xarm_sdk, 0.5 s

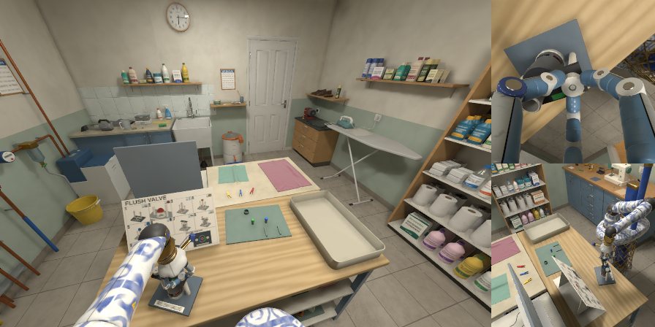R 381 273 976, 8 -9 -99, -97 -23 -5, 21, tips 0 -18 146, 15 9 146, -17 10 146. Base. Camera 27 128 1624, 83 -22 -51, -25 -97 0
arm.set_servo_cartesian([381.1, 273.4, 976.4, -176.9, -5.9, -76.7])
arm.set_gripper_position(127)
arm.move_thumb(0.0, -18.2, 145.7)
arm.move_index(15.2, 8.7, 145.8)
arm.move_middle(-17.4, 10.2, 145.8)
base.move(0.0, 0.0, 0.0)

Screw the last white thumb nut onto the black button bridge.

arm.set_servo_cartesian([381.4, 272.4, 974.3, -177.3, -6.0, -76.0])
arm.set_gripper_position(164)
arm.move_thumb(0.0, -21.5, 145.8)
arm.move_index(17.8, 9.8, 146.0)
arm.move_middle(-19.4, 11.5, 145.7)
base.move(0.0, 0.1, 0.0)
